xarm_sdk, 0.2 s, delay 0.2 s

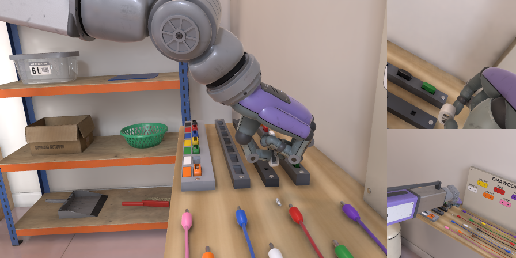R 757 166 43, -6 24 -97, 97 22 0, 0, tips 17 37 104, 19 59 104, 7 32 70, -8 29 64, -17 32 56. Base. Camera 740 -242 212, -22 94 -28, 98 21 -5
arm.set_servo_cartesian([757.0, 166.1, 43.2, 180.0, -14.6, 103.0])
arm.set_gripper_position(0)
arm.move_thumb(17.2, 36.5, 103.7)
arm.move_index(18.8, 58.6, 103.9)
arm.move_middle(6.9, 32.1, 70.1)
arm.move_ring(-7.9, 28.7, 63.9)
arm.move_little(-17.2, 31.5, 56.5)
base.move(0.0, 0.0, 0.0)

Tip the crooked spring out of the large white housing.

arm.set_servo_cartesian([732.2, 176.6, 47.1, 180.4, 2.8, 103.0])
arm.move_thumb(17.2, 39.4, 101.9)
arm.move_index(19.8, 54.3, 101.1)
arm.move_middle(6.9, 32.1, 70.0)
arm.move_ring(-8.7, 29.2, 62.2)
arm.move_little(-16.1, 30.9, 57.9)
base.move(0.1, 0.0, 0.0)
